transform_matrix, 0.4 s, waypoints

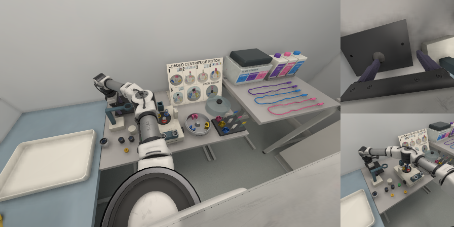R 892 145 834, -2 -14 -99, -100 8 1, 100. Base. Head -17 50. Camera 243 -23 1450, 61 -19 -77, -30 -95 0
matrix: -0.076 -0.997 -0.016 0.892 -0.988 0.077 -0.137 0.145 0.138 0.006 -0.990 0.834; gripper: 0.100
base: 0.000 0.000 0.000
head: -0.302 0.880

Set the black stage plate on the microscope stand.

matrix: -0.069 -0.998 -0.005 0.892 -0.986 0.069 -0.155 0.138 0.155 -0.005 -0.988 0.802
head: -0.300 0.880
